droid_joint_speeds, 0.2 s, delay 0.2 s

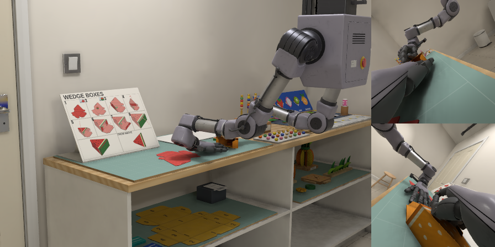R joints 12 2 91 69 -76 -70, 520 -68 835, 20 54 -82, 28 77 58, 0, tips 33 81 92, 26 110 121, 5 40 64, -11 37 59, -27 36 54. L joints 27 -1 64 58 -96 -92, 498 75 761, -4 -37 -93, 11 92 -37, 29, tips 56 -104 74, 30 -144 97, 5 -151 102, -20 -145 98, -44 -122 85. Torso joints 453. Base. Camera -736 1781 1297, 62 -77 -17, -78 -63 0

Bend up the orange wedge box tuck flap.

[0.00, 0.00, 0.00, 0.00, 0.00, 0.00, 1.00, 0.000, -0.006, 0.003, 0.000, 0.000, 0.000, 0.000, 0.000, 0.000, 0.000, 0.000, 0.000, 0.000, 0.000, 0.000, 0.02, -0.03, 0.07, -0.02, -0.05, 0.07, 0.69, 0.000, 0.000, 0.000, 0.000, 0.000, 0.000, 0.000, 0.000, 0.000, -0.001, -0.006, -0.007, 0.000, 0.000, 0.000, 0.000, 0.000, 0.000, 0.00]
